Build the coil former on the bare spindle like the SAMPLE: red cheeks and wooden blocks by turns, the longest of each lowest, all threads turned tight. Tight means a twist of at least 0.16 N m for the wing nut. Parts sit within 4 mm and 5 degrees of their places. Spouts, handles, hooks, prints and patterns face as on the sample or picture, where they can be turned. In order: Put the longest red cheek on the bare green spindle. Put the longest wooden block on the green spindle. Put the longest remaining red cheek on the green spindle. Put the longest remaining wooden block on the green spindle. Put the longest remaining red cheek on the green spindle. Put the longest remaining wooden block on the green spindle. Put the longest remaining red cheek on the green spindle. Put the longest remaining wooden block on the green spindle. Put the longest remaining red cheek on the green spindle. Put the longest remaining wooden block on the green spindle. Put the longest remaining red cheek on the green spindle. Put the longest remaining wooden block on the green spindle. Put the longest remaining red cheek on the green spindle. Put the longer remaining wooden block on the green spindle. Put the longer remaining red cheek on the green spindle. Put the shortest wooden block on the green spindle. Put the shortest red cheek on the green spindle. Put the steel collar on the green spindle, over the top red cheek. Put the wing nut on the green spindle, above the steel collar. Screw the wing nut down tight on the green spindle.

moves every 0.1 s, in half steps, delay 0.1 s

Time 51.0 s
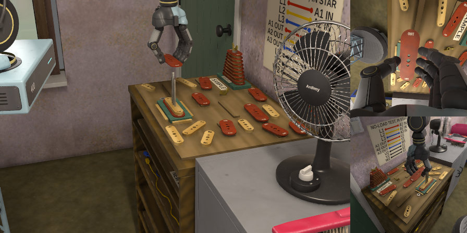C525 R493613617501600501592499538040t500467676i530531678m500530678r470529677e429460570

R510502418498506500500e509482465
R508520434498506500500e515494481
R505526456e516504496
R502522476
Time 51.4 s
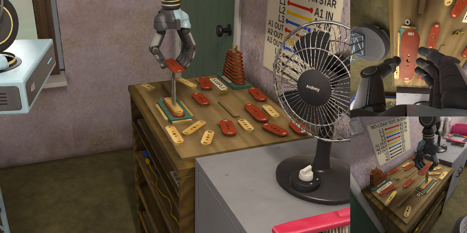C525 R494614601501600500594499534040t500467676i530531678m500530678r470529677e430455562

R502512490
hold
hold
hold
R498502500500502500500
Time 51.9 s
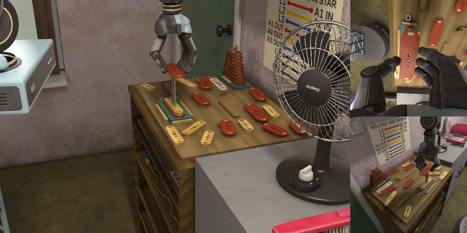C525 R495616599501600500594499534040t500467676i530531678m500530678r470529677e432456562

R498504500501502502500
R498506500
R500508500
R500512500
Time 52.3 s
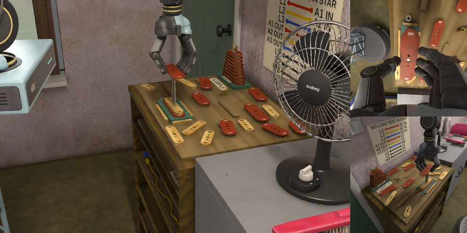C525 R495617599499600500594500533040t500467676i530531678m500530678r470529677e433456562

R500512500
R500512498
R500510498
R500510500
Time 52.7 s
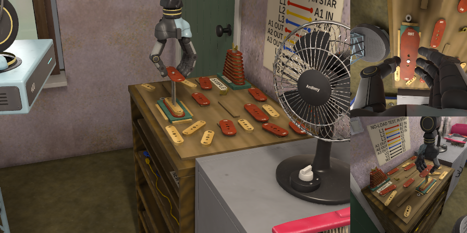C525 R495620599499600500594500533040t500467676i530531678m500530678r470529677e434457563

R500512500
R500512500
R500512498
R500510500
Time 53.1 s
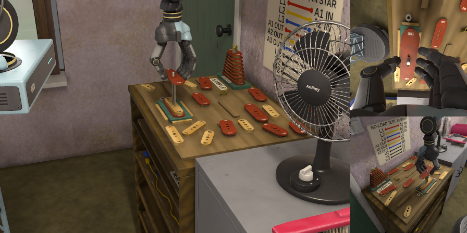C525 R495622599499600500594500533040t500467676i530531678m500530678r470529677e436459564

R498508500
hold
hold
hold
R500508500
